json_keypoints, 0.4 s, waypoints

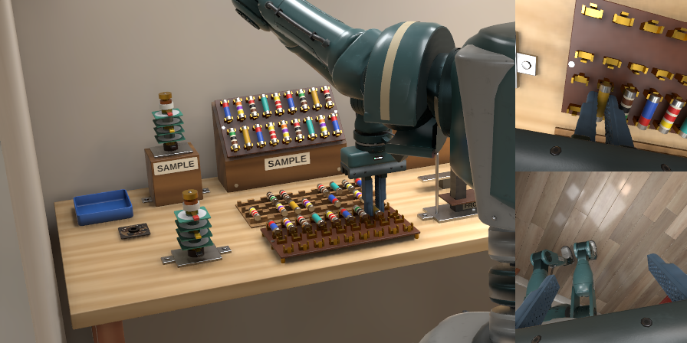R 306 -294 289, 0 0 -100, 0 -100 0, 110. L 360 402 30, 0 0 -100, -71 71 0, 11. Base. Camera -1017 -179 648, 81 49 -34, 49 -87 -7
{"right": {"points": [305.9, -294.5, 408.7, 305.9, -229.4, 288.7, 305.9, -359.4, 288.6]}, "left": {"points": [360.6, 401.5, 149.5, 349.5, 412.6, 29.5, 371.4, 390.8, 29.5]}, "base": [0.0, 0.0, 0.000]}

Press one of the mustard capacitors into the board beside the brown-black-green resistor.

{"right": {"points": [306.0, -294.5, 408.6, 306.0, -229.4, 288.6, 306.0, -359.4, 288.6]}, "left": {"points": [361.5, 402.1, 150.5, 345.1, 418.6, 30.6, 377.5, 386.0, 30.5]}, "base": [-0.1, 0.0, 0.000]}
